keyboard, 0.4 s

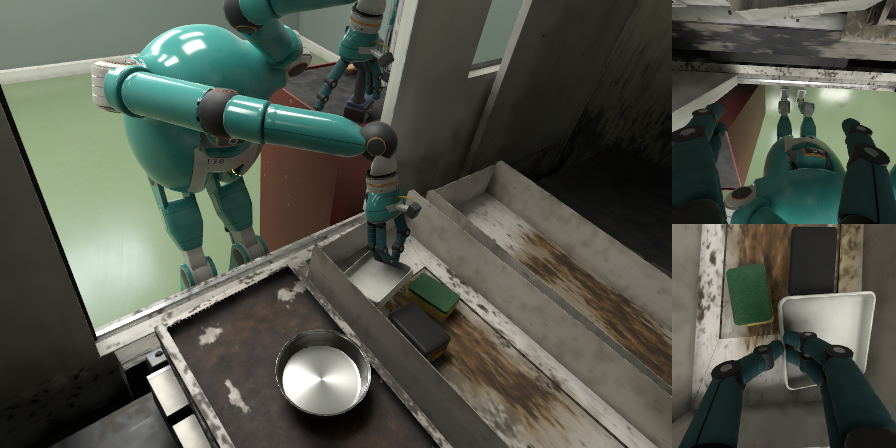R 185 597 628, 28 92 -28, -73 1 -68, 0, tips 0 -8 144, 12 7 146, -12 6 146. L 72 386 880, -7 99 9, -78 0 -63, 126, tips 0 75 145, 12 -74 147, -12 -74 147. Camera 1567, 8 64 76, 99 -12 0

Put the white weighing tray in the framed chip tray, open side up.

R> d1 f37
